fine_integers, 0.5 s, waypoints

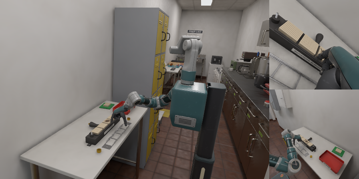R 471 -65 87, 0 -1 -100, 100 0 0, 66, tips 15 -9 124, 15 102 125, 6 44 74, -10 40 66, -22 39 59. Base. Camera 22 953 665, 31 -91 -28, -94 -34 6
47119,-6526,8685,22157,22124,-129,6645,1471,-871,12376,1515,10167,12489,593,4381,7441,-954,4011,6589,-2156,3907,5901,0,0,0

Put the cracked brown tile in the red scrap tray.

53309,-8019,11247,20931,20855,-2485,4346,1479,449,12390,1518,8836,12578,593,4281,7440,-1054,4011,6589,-2142,3907,5906,6,10,3
